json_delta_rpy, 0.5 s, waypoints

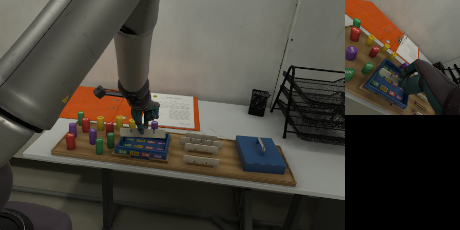R 579 -193 96, 7 -9 -99, 99 -14 8, 0, tips 15 41 123, 24 52 125, 6 52 125, -10 42 56, -22 41 51. Base. Camera -205 -222 538, 90 -7 -44, -4 -100 8

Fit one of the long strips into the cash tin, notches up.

{"arm": {"position": {"x": -0.8, "y": -2.3, "z": -5.7}, "rotation": {"roll": -0.8, "pitch": -2.0, "yaw": 0.7}, "grip": 0.01, "thumb": {"thumb_x": 5.2, "thumb_y": 33.3, "thumb_z": -19.0}, "index": {"index_x": -4.8, "index_y": -20.0, "index_z": -10.0}, "middle": {"middle_x": -1.1, "middle_y": -16.0, "middle_z": -9.9}, "ring": {"ring_x": 0.7, "ring_y": -0.6, "ring_z": 0.3}, "little": {"little_x": 0.5, "little_y": -0.4, "little_z": 0.8}}, "base": {"forward": 0.5, "left": -0.1, "turn_left": 0.0}}
